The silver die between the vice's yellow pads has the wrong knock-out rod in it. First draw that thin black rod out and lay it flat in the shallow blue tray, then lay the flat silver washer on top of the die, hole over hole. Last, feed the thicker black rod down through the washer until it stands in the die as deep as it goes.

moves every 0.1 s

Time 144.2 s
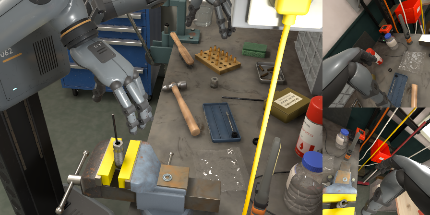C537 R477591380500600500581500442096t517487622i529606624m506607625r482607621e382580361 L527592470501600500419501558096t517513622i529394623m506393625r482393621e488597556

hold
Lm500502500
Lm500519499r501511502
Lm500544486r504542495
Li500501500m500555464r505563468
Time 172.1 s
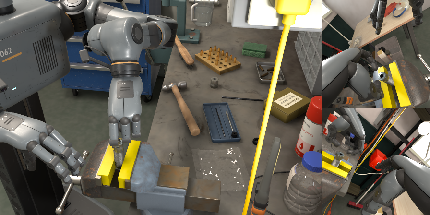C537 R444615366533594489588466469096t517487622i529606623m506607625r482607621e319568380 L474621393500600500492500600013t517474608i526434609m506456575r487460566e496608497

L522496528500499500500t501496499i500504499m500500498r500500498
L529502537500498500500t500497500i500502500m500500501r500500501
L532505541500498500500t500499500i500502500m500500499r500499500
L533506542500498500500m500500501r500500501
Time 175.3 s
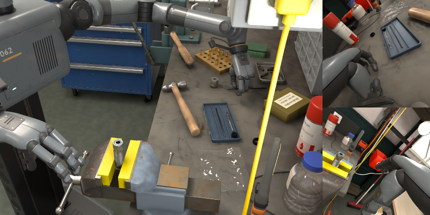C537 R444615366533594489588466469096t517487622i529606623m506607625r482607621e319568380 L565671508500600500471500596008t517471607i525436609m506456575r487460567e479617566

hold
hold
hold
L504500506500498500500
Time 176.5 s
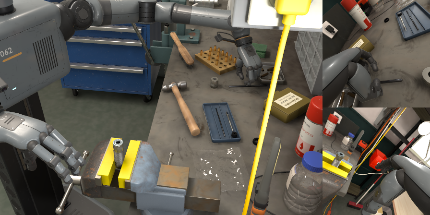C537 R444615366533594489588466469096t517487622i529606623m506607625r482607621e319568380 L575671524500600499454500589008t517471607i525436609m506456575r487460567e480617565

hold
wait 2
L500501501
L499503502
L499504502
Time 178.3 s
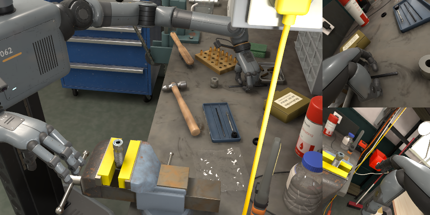C537 R444615366533594489588466469096t517487622i529606623m506607625r482607621e319568380 L575678525500600500455500589008t517471607i525436609m506456575r487460567e480620564

L500500500
hold
L500500500
hold
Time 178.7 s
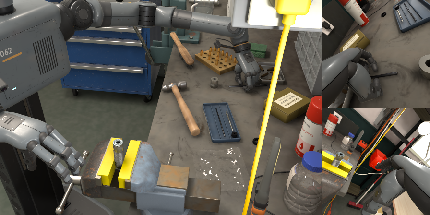C537 R444615366533594489588466469096t517487622i529606623m506607625r482607621e319568380 L575678525500600500455500589008t517471607i525436609m506456575r487460567e480620564

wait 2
Li500501500
Lt500495500i500505500
hold
Li500505500
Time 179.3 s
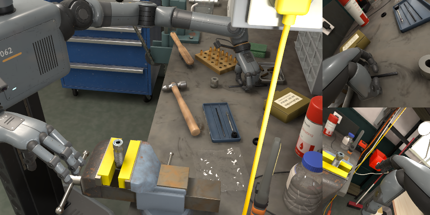C537 R444615366533594489588466469096t517487622i529606623m506607625r482607621e319568380 L575678525500600500455500589002t517467607i525441609m506456575r487460567e480620564

Li500505500
Lt500499500i500505500
Lt500498500i500505500
Lt500497500i500505500
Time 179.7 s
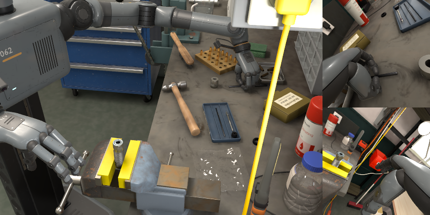C537 R444615366533594489588466469096t517487622i529606623m506607625r482607621e319568380 L575678525500600500455500589000t517465607i525447609m506456575r487460567e480620564

Lt500496500
Lt500501500i500501500
L500502500t501498499i500503498m500500499r500500499
Lt501495497i500505496m500500497r500500497
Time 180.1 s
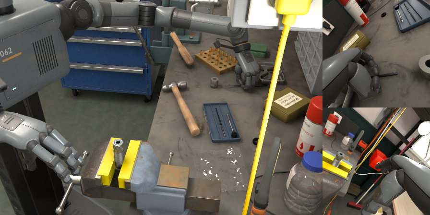C537 R444615366533594489588466469096t517487622i529606623m506607625r482607621e319568380 L575678525500600500455500589000t517464607i524448609m506456575r487460566e480620564

Lt501493496i499507495
Lt501494497m500500497r500500497
Lt501495499i500506497m500500497r500500497
Lm500500497r500500497
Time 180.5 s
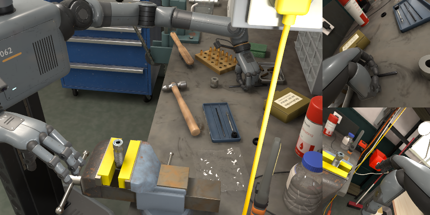C537 R444615366533594489588466469096t517487622i529606623m506607625r482607621e319568380 L575678525500600500455500589000t517463607i524448609m506456570r487460562e480620564

Lt501494498m500500497r500500497
Lt501496499i500505497m500500497r500500497
L500502500t501498499i500504498m500500497r500499498
hold
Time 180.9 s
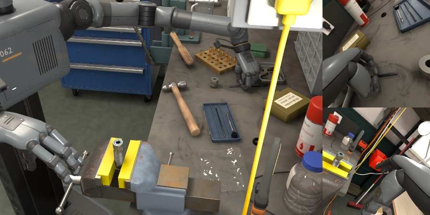C537 R444615366533594489588466469096t517487622i529606623m506607625r482607621e319568380 L575678525500600500455500589000t517464607i524448609m506456567r487459559e480620564

Lm500500501r500499501
hold
hold
L500495501
L500488501
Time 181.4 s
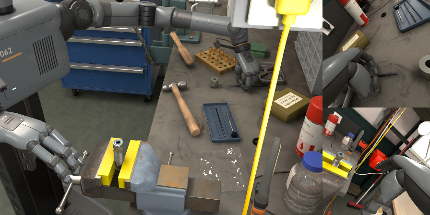C537 R444615366533594489588466469096t517487622i529606623m506607625r482607621e319568380 L575677525500600500455500589000t517464607i524448609m506456568r487458560e480620564

L500482499
L498481498t501495499i500505497
L496481496499499501500
L495482493498498503500t501494498i499506496m500500498r500500499
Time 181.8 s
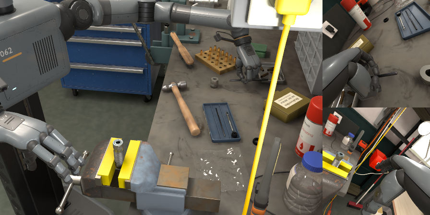C537 R444615366533594489588466469096t517487622i529606623m506607625r482607621e319568380 L574670524499600499455500589000t517463607i524448609m506456568r487458560e479617566

L492480488497498505500
L487477482496497507500i499508495r500500498
L482473477494495509500t501493497m500499498r500499498
L479470473493493510500
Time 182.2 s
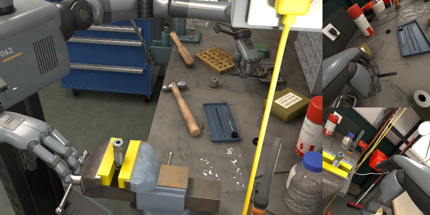C537 R444615366532594489589466469096t517487622i529606623m506607625r482607621e319568380 L568660517489599492450501586000t517463607i524449609m506456566r487458558e478613568

L477468471493493511500e496485507
L477468470492493512500e496485506
L477468470492493512500e495486506
L477468470492493512500e496487505
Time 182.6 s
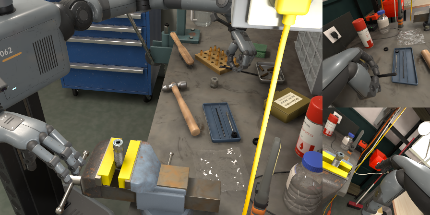C537 R444615366533594489588466469096t517487622i529606623m506607625r482607621e319568380 L557646503474594479440501580000t516463607i524449609m506455565r486457558e476606571

L477468469492493512500
L476469469492493512500
L475469469492493511500
L475471469492493511500
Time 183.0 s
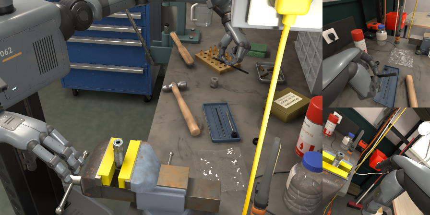C537 R444615366533594489589466469096t517487622i529606623m506607625r482607621e319568380 L546631489462585465432499573000t516463607i524449609m506455565r486457558e475601573

L474474468492493512500e496489503
L474475466492493512500t503493497i500508494m500500499r500500499e498488501
L473477465492493512500e499490500
L473479465492493512500e497490501
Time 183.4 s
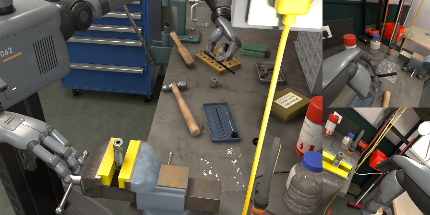C537 R444616366533594489589466469096t517487622i529606623m506607625r482607621e319569380 L534620473452573451425494566000t517463607i524449609m506455564r486457557e474596574

L472481464492493511500e498489500
L471483464492493511500e500492499
L470485464492493512500e501493498
L471486463492493512500
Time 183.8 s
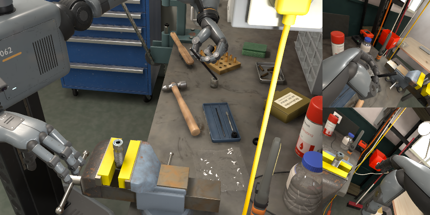C537 R444615366533594489588466469096t517487622i529606623m506607625r482607621e319568380 L521612457446557438420488558000t517463607i524449609m506455564r486457557e473592573

L470486462493493512500
L471486462493492511500
L471486462492492511500
L471486463492492511500
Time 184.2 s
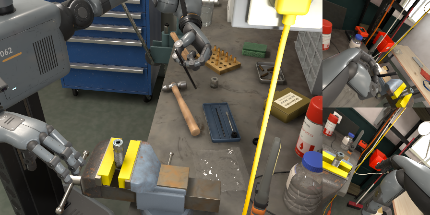C537 R444615366533594489588466469096t517487622i529606623m506607625r482607621e319568380 L508605439445540426417480551000t517463607i524449609m506455564r486457557e476591570

L471486463492492512500
L470487462492492512500
L470487462492492512500e524535474
L470486462492492512500
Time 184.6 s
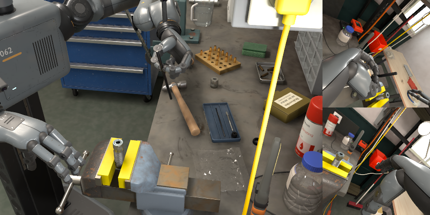C537 R444615366533594489588466469096t517487622i529606623m506607625r482607621e319568380 L494598422448521417416471545000t517463607i524449609m506455564r486457557e485599561

L471486462492492512500
L470487462492493511500
L469493462493494509500
L470500463495495506500e505541441
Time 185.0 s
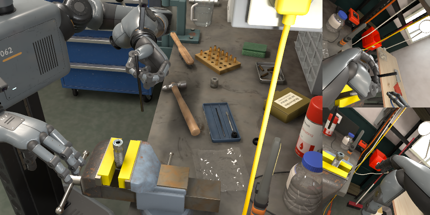C537 R444615366532594489588466469096t517487622i529606623m506607625r482607621e319568380 L481593405454504411417462541000t517463607i524449609m506455564r486457557e493620539

L475506468497497503500e496540446
L480509474499499502500e490537456
L485509482e490525470
L490507488e491517480
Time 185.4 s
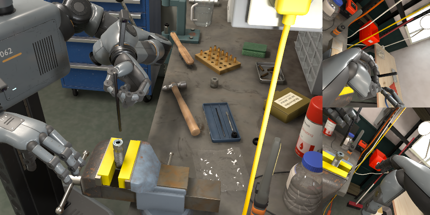C537 R444615366533594489588466469096t517487622i529606623m506607625r482607621e319569380 L472596393457500410418460540000t517463607i524449609m506455564r486457557e491635519

L495504495e494510490
L498501499e498504497
hold
hold
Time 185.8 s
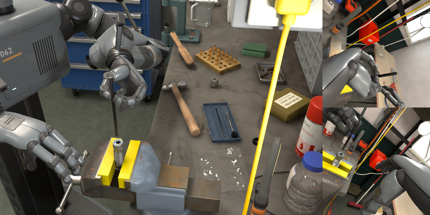C537 R444615366533594489589466469096t517487622i529606623m506607625r482607621e319569380 L470597392457500410417460540000t517463607i524449609m506455564r486457557e489637517

hold
L500501500
L500503500
L501504500
L501503499
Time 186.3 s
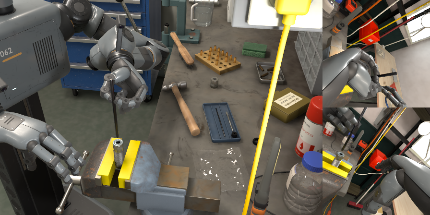C537 R444615366533594489588466469096t517487622i529606623m506607625r482607621e319568380 L471598391457500410417460540000t517463607i524449609m506455564r486457557e489638517

L500503499
L500503500
L500503500t503493498i500509494
L500503500
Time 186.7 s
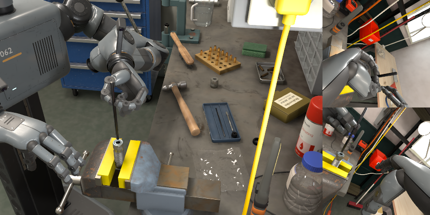C537 R444615366533594489588466469096t517487622i529606623m506607625r482607621e319568380 L471599391457500410417460540000t517463607i524449609m506455564r486457557e488639517

L500503499
L500503499
L500503500
L501503501
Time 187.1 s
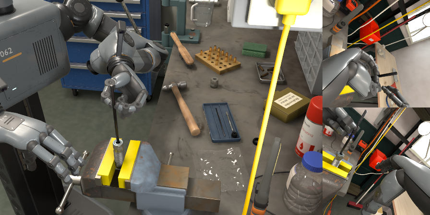C537 R444615366533594489588466469096t517487622i529606623m506607625r482607621e319568380 L471601391457500410418460540000t517463608i524449610m506455564r486457557e488640518

L500503501
L500504500
L500500500
Lt502496499i500506495
